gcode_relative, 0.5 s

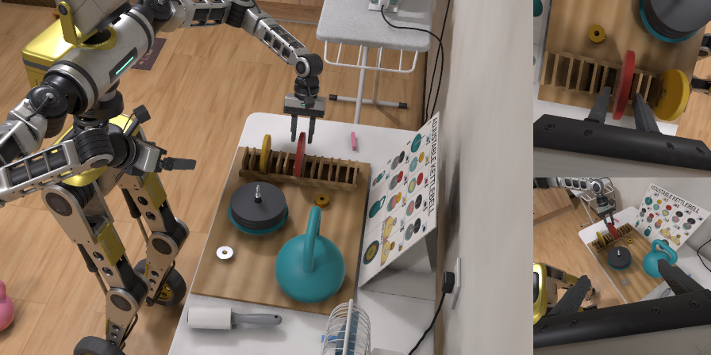R 352 -211 1185, 28 75 -60, 96 -24 13, 110. L 456 300 872, 8 -34 -94, -97 -23 0, 36. Base. Camera 998 -1165 2204, -29 66 -69, 91 41 0

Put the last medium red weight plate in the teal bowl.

T2 G91 G1 X0.4 Y0.2 Z-2.1 A0.0 B0.0 C0.0 S0.0
